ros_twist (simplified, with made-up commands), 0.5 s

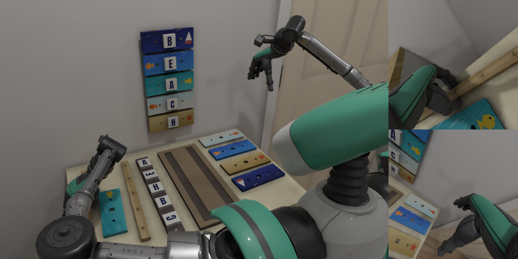R 571 -179 1233, 0 0 -100, 100 0 0, 96, tips 15 -12 123, 21 106 124, 4 106 125, -13 107 122, -28 104 102. L 509 456 963, -1 0 -100, -9 -100 0, 28, tips 15 -25 124, 24 -67 125, 6 -68 125, -10 -40 66, -22 -39 59. Base. Camera -214 417 1617, 79 -35 -51, -41 -91 0

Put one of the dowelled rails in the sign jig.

right_twist: {linear: {x: 0.000, y: 0.000, z: 0.000}, angular: {x: 0.00, y: 0.00, z: 0.00}}
right_gripper: {position: 0.096}
right_thumb: {thumb_x: 0.000, thumb_y: 0.000, thumb_z: 0.000}
right_index: {index_x: 0.000, index_y: 0.000, index_z: 0.000}
right_middle: {middle_x: 0.000, middle_y: 0.000, middle_z: 0.000}
right_ring: {ring_x: 0.000, ring_y: 0.000, ring_z: 0.000}
right_little: {little_x: 0.000, little_y: 0.000, little_z: 0.000}
left_twist: {linear: {x: 0.000, y: 0.000, z: 0.001}, angular: {x: 0.00, y: 0.00, z: 0.00}}
left_gripper: {position: 0.022}
left_thumb: {thumb_x: 0.000, thumb_y: -0.003, thumb_z: 0.001}
left_index: {index_x: 0.001, index_y: 0.007, index_z: 0.001}
left_middle: {middle_x: 0.002, middle_y: 0.004, middle_z: 0.000}
left_ring: {ring_x: 0.000, ring_y: 0.000, ring_z: 0.000}
left_little: {little_x: 0.000, little_y: 0.000, little_z: 0.000}
cmd_vel: {linear: {x: 0.000, y: 0.000}, angular: {z: 0.000}}
